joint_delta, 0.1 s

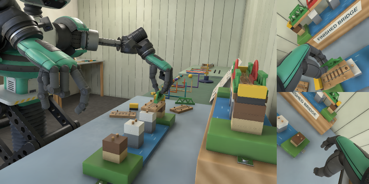R joints 67 87 -48 127 75 -66 31, 467 -292 204, 1 0 -100, 98 19 1, 65, tips 16 6 124, 24 87 125, 6 86 125, -10 41 65, -21 39 60. L joints 90 46 -79 111 52 -80 65, 552 118 163, 1 0 -100, -100 0 -1, 4, tips 15 -36 124, 24 -56 125, 6 -55 126, -10 -42 56, -22 -42 50. Torso joints 216. Base. Camera 770 -601 331, -38 89 -23, 92 40 2

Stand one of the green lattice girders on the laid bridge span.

R500500500500500500500499t500501500i500500500m500500500r500500500l501500500 L499501497503495504494496t501488496i499505498m499507497r500500500l501501500 B500500500
